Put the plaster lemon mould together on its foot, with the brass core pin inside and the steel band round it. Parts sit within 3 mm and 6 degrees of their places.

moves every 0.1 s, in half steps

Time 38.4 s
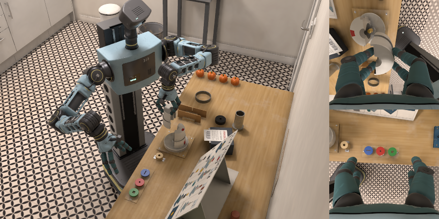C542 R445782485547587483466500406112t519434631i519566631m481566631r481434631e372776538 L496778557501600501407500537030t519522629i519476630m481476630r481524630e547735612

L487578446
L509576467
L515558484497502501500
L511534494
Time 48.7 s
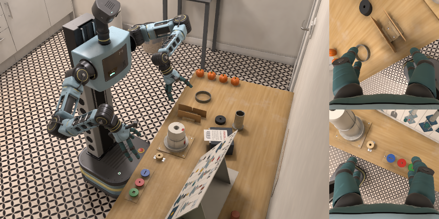C542 R460782504550587500501500400112t519434631i519566631m481566631r481434631e373776529 L516791612546588487421534449110t519563631i519437631m481437631r481563631e518732687

L624508578472464506500e498538632
L624518578471464508500e488542624
L620530577472462511500e482542607
L617540575470462510500
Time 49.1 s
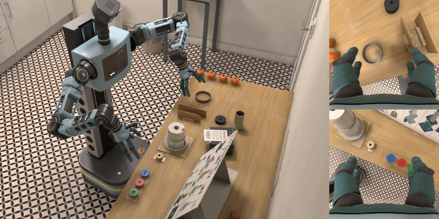C542 R460782504550587500501500400112t519434631i519566631m481566631r481434631e373776529 L536794623544588482432520430110t519563631i519437631m481437631r481563631e516738708

L604550568470460510500
L589556558470462510500
L563554542475466510500
L539546528482474508500
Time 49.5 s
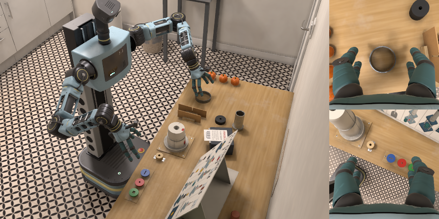C542 R460782504550587500501500400112t519434631i519566631m481566631r481434631e373776529 L550803632543587477447504415110t519563631i519437631m481437631r481563631e513745719

L518528514488484504500
hold
hold
hold
hold
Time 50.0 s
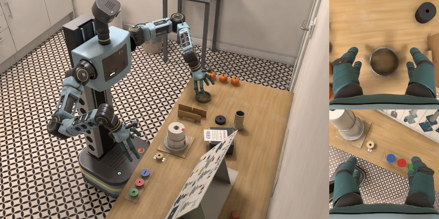C542 R460782504550587500501500400112t519434631i519566631m481566631r481434631e373776529 L551805633543587476452500413110t519563631i519437631m481437631r481563631e512747721

hold
hold
L498500499
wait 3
L498514499499500502500
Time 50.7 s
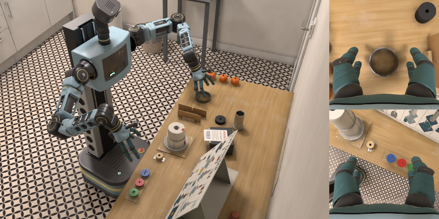C542 R460782504550587500501500400112t519434631i519566631m481566631r481434631e373776529 L551805633543587476452500413110t519563631i519437631m481437631r481563631e512747720

L498530499
L498542499
L499546502
L499544502
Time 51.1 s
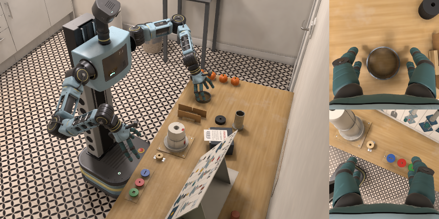C542 R460782504550587500501500400112t519434631i519566631m481566631r481434631e373776529 L551812633543587476451500413110t519563631i519437631m481437631r481563631e513748720

L499540502
L497528501
hold
hold
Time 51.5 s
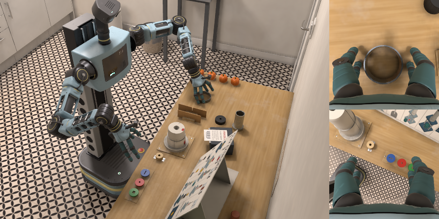C542 R460782504550587500501500400112t519434631i519566631m481566631r481434631e373776529 L551817633543587476452500413110t519563631i519437631m481437631r481563631e513750719

hold
L499498502
hold
Lt500488500i500512500m500512500r500489500
hold
Lt500489500i500511500m500511500r500489500
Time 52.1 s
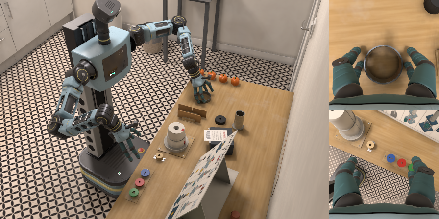C542 R460782504550587500501500400112t519434631i519566631m481566631r481434631e373776529 L551817633543587476452500413093t519554631i519445632m481445631r481556632e513750719

Lt500496500i500503500m500500499r500497500
Lt500499500m500501500r500501500
Lt500493500i500512501m500513501r500488501
Lt500481500i500529499m500531500r500470500
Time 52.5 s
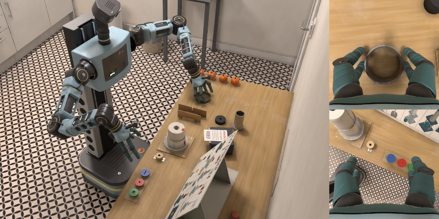C542 R460782504550587500501500400112t519434631i519566631m481566631r481434631e373776529 L551817633543587476452500413076t519546631i519454632m481449631r481552632e513750719

Lt500471497i500545492m500547493r500453493
Lt500506500i500492499m500502500r500496500
Lr500496499
Li500473501m500502499
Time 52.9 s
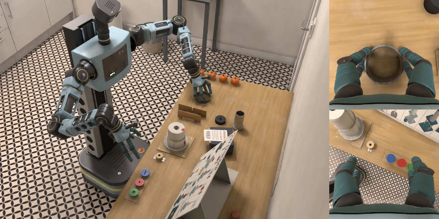C542 R460782504550587500501500400112t519434631i519566631m481566631r481434631e373776529 L551817633543587476452500413069t519545632i519459632m481448631r481552631e513750719

Lt500507499m500504500r500494499
Lm500506500r500493500
hold
L498484499m500507501r500492501e501490498
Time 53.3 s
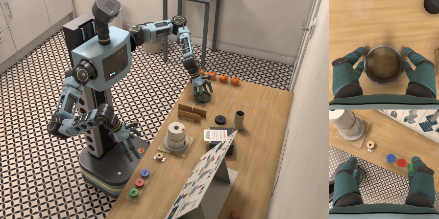C542 R460782504550587500501500400112t519434631i519566631m481566631r481434631e373776529 L551817633543587476452500413080t519548631i519452631m481448630r481552630e513750719

L496456499m500508501e499480497
L490426481500504500500m500509501r500491501
L477408455500510500500r500491501
L465402424500514500500m500510501r500490501
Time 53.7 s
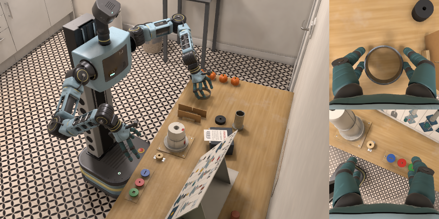C542 R460782504550587500501500400112t519434631i519566631m481566631r481434631e373777528 L550806628542587475449500414081t519549631i519452631m481448630r481551630e514746718

L454408403500514500500m500511501
L448418390502512501500m500512501r500489501
L442426383500512500500e523460397
L441432381500512500500m500513501r500488501e516460386
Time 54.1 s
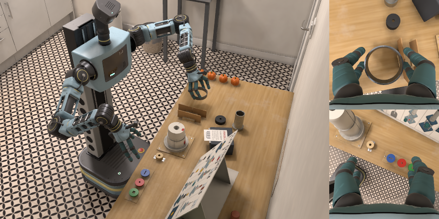C542 R460782504550587500501500400112t519434631i519566631m481566631r481434631e373776528 L542792611540587473443500418081t519549631i519452631m481448630r481551630e518741705

L440436378498512499500r500488502e508460385
L441442376498512499500m500514501r500487502e499466380
L439446376498512499500m500514501r500486502e491470379
L438450373499510502500m500515501e482476375
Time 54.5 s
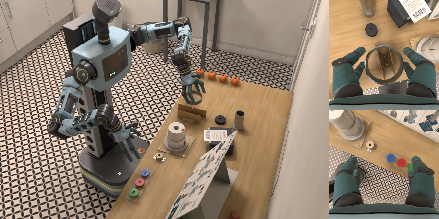C542 R460782504550587500501500400112t519434631i519566631m481566631r481434631e373776529 L532783590538587470438500422081t519549631i519452631m481449631r481551631e518734685

L438452373500510500500r500485501e473480376
L438456373498512499500m500516501e463484374
L438460373498512499500r500484500e453488377
L438468371498512499500m500517501r500483500e443494377
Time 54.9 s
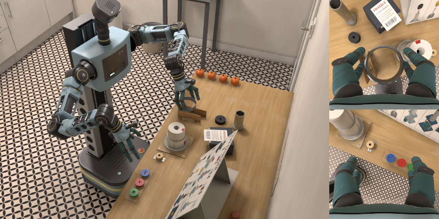C542 R460782504550587500501500400112t519434631i519566631m481566631r481434631e373776529 L522776569536588468433501425081t519549631i519452631m481449631r481551631e513731665

L436476370498512499500e432502377
L438494371496514499500m500518501r500482500e426516381
L442518379496516499500e422528391
L454544403496516499500m500519501r500481500e435538413
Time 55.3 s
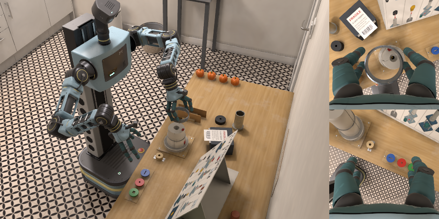C542 R459782504550587500501500400112t519434631i519566631m481566631r481434631e373776529 L512776548533588466428500431081t519549631i519452631m481449631r481551631e501732645

L470562439498512499500e458538447
L487558472m500520501r500480500
L497538492
Lm500521500r500479500
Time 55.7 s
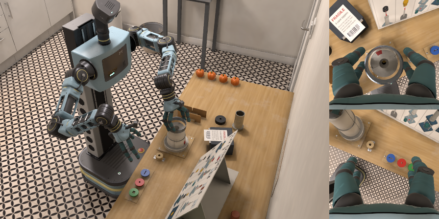C542 R460782504550587500501500400112t519434631i519566631m481566631r481434631e373776529 L509785542532588464425500434081t519549631i519452631m481449631r481551631e496737638

hold
Lr500478500
L500498504m500522500
L500500504
L500506506498500499500m500523500r500477499
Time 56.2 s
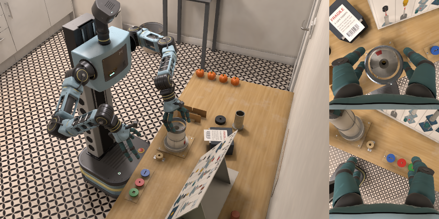C542 R460782504550587500501500400112t519434631i519566631m481566631r481434631e373776529 L509785542532588464425500434081t519549631i519452631m481449631r481551631e496738638

L499516508r500476499
L499526508m500524500
L500536506498500499500r500476499
L499548504r500475499
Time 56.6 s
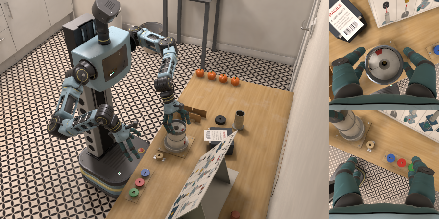C542 R460782504550587500501500400112t519434631i519566631m481566631r481434631e373776529 L509790542532587463425500434081t519549631i519452631m481449631r481551631e498739639

L499556504m500525499
L499552504r500474499
L499542504m500526499
L499526504r500473499
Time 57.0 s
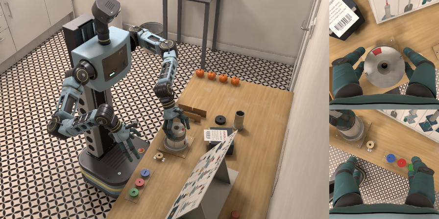C542 R460782504550587500501500400112t519434631i519566631m481566631r481434631e373776529 L509798542533587463425500434081t519549631i519452631m481449631r481551631e498744639

Lm500526499
Lm500527499r500472499
hold
Lm500528499r500471499
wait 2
Lm500529498r500470498
L500498504
Lr500469498
Lm500530498
L500498504r500468498
hold
Lm500531498r500467498
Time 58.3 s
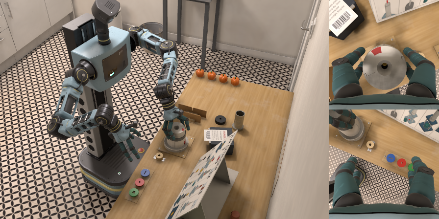C542 R460782504550587500501500400112t519434631i519566631m481566631r481434631e373776529 L509799542533587463425500434081t519549631i519452631m481450631r481551631e498744639

hold
Lr500466498
Lt500512500i500488500m500489500r500510500
Lt500515500i500482500m500480499r500518499
Lt500514500m500478498r500520498
Lt500508500m500489499r500512499
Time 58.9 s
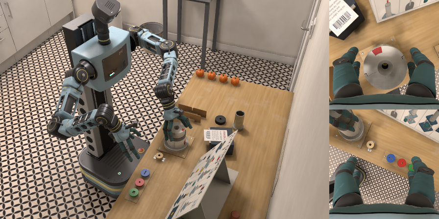C542 R460782504550587500501500400112t519434631i519566631m481566631r481434631e373776529 L509799542533587463425500434112t519564631i519436631m481431630r481568630e498744639

Lm500499500r500501500
Lt500501500m500504501r500497501
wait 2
Lr500499500
L499484504
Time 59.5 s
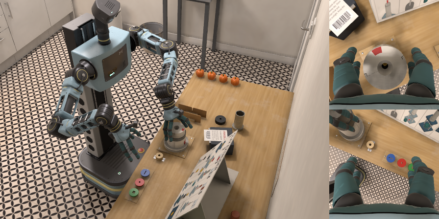C542 R460782504550587500501500400112t519434631i519566631m481566631r481434631e373776529 L509799542533587463425500434112t519566631i519434631m481434631r481566631e498744639

L499458504
L499424504e494462504
L497392507
L486376518
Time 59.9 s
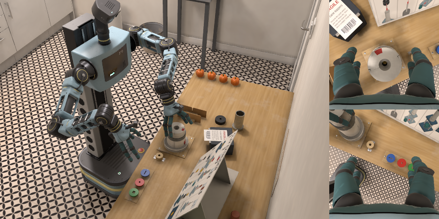C542 R460782504550587500501500400112t519434631i519566631m481566631r481434631e373776529 L509790542533587463425500434112t519566631i519434631m481434631r481566631e498740640

L468376539
L456394552
L455416555
L466444545e509464527
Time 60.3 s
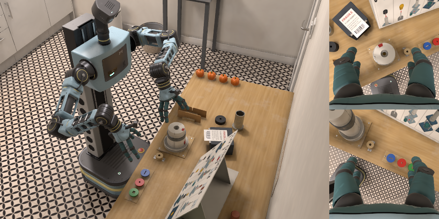C542 R460782504550587500501500400112t519434631i519566631m481566631r481434631e373776529 L504772549533587462425499434112t519566631i519434631m481434631r481566631e500730645

L479470526
L490488513
hold
hold
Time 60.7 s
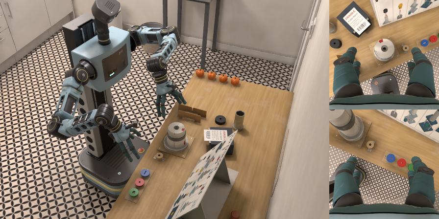C542 R460782504550587500501500400112t519434631i519566631m481566631r481434631e373776529 L501768552533587463425500434112t519566631i519434631m481434631r481566631e501727647

hold
hold
hold
hold
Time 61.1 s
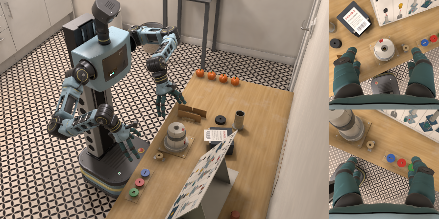C542 R460782504550587500501500400112t519434631i519566631m481566631r481434631e373776529 L501768552533587463425500434112t519566631i519434631m481434631r481566631e501727647

hold
hold
hold
hold
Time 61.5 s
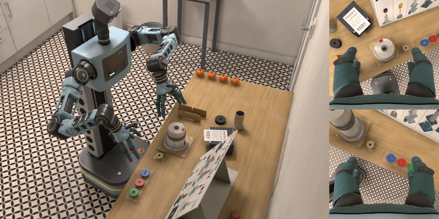C542 R460782504550587500501500400112t519434631i519566631m481566631r481434631e373776529 L501768552533587463425500434112t519566631i519434631m481434631r481566631e501727647

done
